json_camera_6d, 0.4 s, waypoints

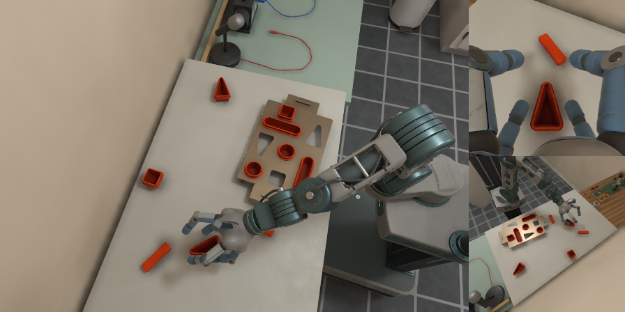R -86 224 837, -77 43 47, 25 -48 84, 82, tips 0 -50 157, 50 0 158, 0 50 157, -50 0 158. Base. Camera 961, 1 -42 -91
{"arm": {"position": [-0.086, 0.224, 0.837], "rotation": [-0.583, -0.769, -0.262, 0.250, -0.477, 0.843], "gripper": 0.082, "thumb": [0.000, -0.050, 0.157], "index": [0.050, 0.000, 0.158], "middle": [0.000, 0.050, 0.157], "ring": [-0.050, 0.000, 0.158]}, "base": [0.000, 0.000, 0.000]}

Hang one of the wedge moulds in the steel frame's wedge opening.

{"arm": {"position": [-0.086, 0.230, 0.848], "rotation": [-0.593, -0.761, -0.263, 0.240, -0.479, 0.844], "gripper": 0.076, "thumb": [0.000, -0.047, 0.156], "index": [0.045, 0.000, 0.157], "middle": [0.000, 0.046, 0.156], "ring": [-0.045, 0.000, 0.157]}, "base": [0.001, 0.000, 0.000]}
